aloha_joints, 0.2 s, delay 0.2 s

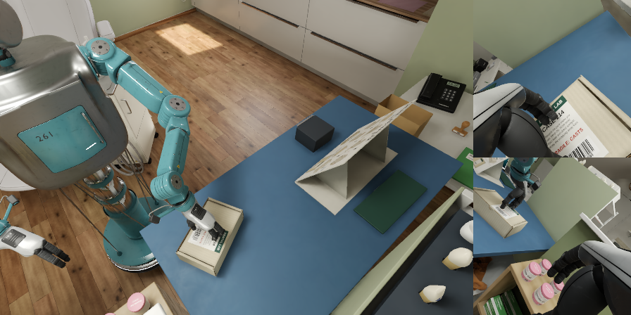R joints 57 64 -69 131 36 -52 48, 437 -180 182, 20 11 -97, 86 46 22, 58, tips 15 10 124, 21 83 126, 5 83 125. L joints 64 21 -67 67 31 -79 71, 610 186 91, -8 -4 -100, -88 -46 9, 60, tips 15 -9 125, 21 -83 125, 4 -86 125. Torso joints 420. Base. Camera 980 73 898, -51 37 -77, 64 77 -6
[1.121, 0.359, -1.165, 1.168, 0.537, -1.378, 1.243, 0.63, 0.015, -0.009, 0.125, 0.021, -0.083, 0.125, 0.004, -0.086, 0.125, 0.990, 1.121, -1.211, 2.290, 0.623, -0.909, 0.841, 0.61, 0.015, 0.010, 0.124, 0.021, 0.083, 0.126, 0.005, 0.083, 0.125, 0.420, 0.000, 0.000, 0.000]

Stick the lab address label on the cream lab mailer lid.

[1.112, 0.365, -1.178, 1.178, 0.502, -1.353, 1.252, 0.29, 0.015, -0.025, 0.125, 0.021, -0.063, 0.125, 0.004, -0.066, 0.125, 0.990, 1.120, -1.211, 2.289, 0.623, -0.909, 0.841, 0.60, 0.015, 0.010, 0.124, 0.021, 0.083, 0.126, 0.005, 0.083, 0.126, 0.420, 0.000, 0.000, 0.000]
